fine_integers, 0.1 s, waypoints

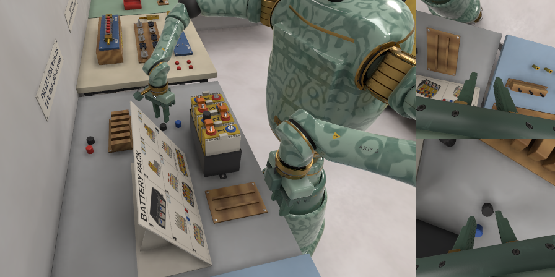R 473 -294 65, 1 0 -100, 49 -87 1, 36. L 364 301 216, 0 0 -100, 17 99 0, 32. Base. Camera 675 588 772, -30 -67 -68, -91 40 1
47331,-29438,6540,30356,7963,122,3600,36427,30079,21571,2651,31259,-1,3190,0,0,0

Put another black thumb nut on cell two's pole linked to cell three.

47129,-29895,3540,30357,7900,171,3600,36366,29985,21554,2579,31240,92,3189,-36,-13,-7
